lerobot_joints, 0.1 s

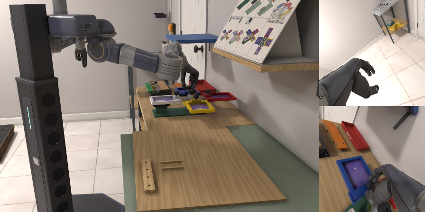R joints 64 78 -87 97 52 -69 48, 546 -312 110, -1 0 -100, 98 -20 -1, 30, tips 14 24 124, 24 70 126, 6 69 125, -10 40 60, -22 40 54. L joints 78 72 -72 97 40 -94 61, 467 492 154, -1 0 -100, -58 -82 1, 34, tips 15 -22 124, 24 -71 125, 6 -71 125, -10 -41 66, -21 -39 60. Torso joints 534. Base. Camera -731 -1259 517, 71 64 -31, 67 -75 -2
{"right_j1.pos": 63.8, "right_j2.pos": 78.0, "right_j3.pos": -86.8, "right_j4.pos": 97.4, "right_j5.pos": 51.9, "right_j6.pos": -69.1, "right_j7.pos": 48.5, "right_grip.pos": 31, "right_thumb_x.pos": 14.3, "right_thumb_y.pos": 24.2, "right_thumb_z.pos": 124.1, "right_index_x.pos": 23.7, "right_index_y.pos": 69.9, "right_index_z.pos": 125.7, "right_middle_x.pos": 6.4, "right_middle_y.pos": 68.9, "right_middle_z.pos": 124.9, "right_ring_x.pos": -9.9, "right_ring_y.pos": 40.0, "right_ring_z.pos": 60.2, "right_little_x.pos": -21.9, "right_little_y.pos": 40.4, "right_little_z.pos": 54.2, "left_j1.pos": 78.2, "left_j2.pos": 72.3, "left_j3.pos": -71.6, "left_j4.pos": 97.2, "left_j5.pos": 39.9, "left_j6.pos": -93.5, "left_j7.pos": 61.0, "left_grip.pos": 35, "left_thumb_x.pos": 15.2, "left_thumb_y.pos": -22.2, "left_thumb_z.pos": 124.4, "left_index_x.pos": 24.0, "left_index_y.pos": -71.1, "left_index_z.pos": 125.0, "left_middle_x.pos": 6.3, "left_middle_y.pos": -71.3, "left_middle_z.pos": 125.1, "left_ring_x.pos": -9.6, "left_ring_y.pos": -40.6, "left_ring_z.pos": 66.4, "left_little_x.pos": -21.4, "left_little_y.pos": -38.8, "left_little_z.pos": 59.7, "t1.pos": 533.9, "forward.pos": 0.0, "left.pos": 0.0, "turn_left.pos": 0.0}

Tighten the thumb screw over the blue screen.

{"right_j1.pos": 67.9, "right_j2.pos": 79.2, "right_j3.pos": -87.1, "right_j4.pos": 93.2, "right_j5.pos": 69.1, "right_j6.pos": -57.8, "right_j7.pos": 17.5, "right_grip.pos": 31, "right_thumb_x.pos": 15.3, "right_thumb_y.pos": 24.5, "right_thumb_z.pos": 124.1, "right_index_x.pos": 24.0, "right_index_y.pos": 69.6, "right_index_z.pos": 125.8, "right_middle_x.pos": 6.4, "right_middle_y.pos": 68.2, "right_middle_z.pos": 124.9, "right_ring_x.pos": -10.0, "right_ring_y.pos": 39.7, "right_ring_z.pos": 64.4, "right_little_x.pos": -20.8, "right_little_y.pos": 39.1, "right_little_z.pos": 57.9, "left_j1.pos": 78.2, "left_j2.pos": 72.2, "left_j3.pos": -71.7, "left_j4.pos": 97.1, "left_j5.pos": 39.9, "left_j6.pos": -93.4, "left_j7.pos": 61.0, "left_grip.pos": 36, "left_thumb_x.pos": 14.6, "left_thumb_y.pos": -21.6, "left_thumb_z.pos": 124.4, "left_index_x.pos": 24.0, "left_index_y.pos": -71.1, "left_index_z.pos": 125.0, "left_middle_x.pos": 5.8, "left_middle_y.pos": -71.0, "left_middle_z.pos": 125.0, "left_ring_x.pos": -9.6, "left_ring_y.pos": -40.6, "left_ring_z.pos": 65.8, "left_little_x.pos": -21.2, "left_little_y.pos": -38.7, "left_little_z.pos": 59.7, "t1.pos": 534.4, "forward.pos": 0.1, "left.pos": 0.0, "turn_left.pos": 0.0}
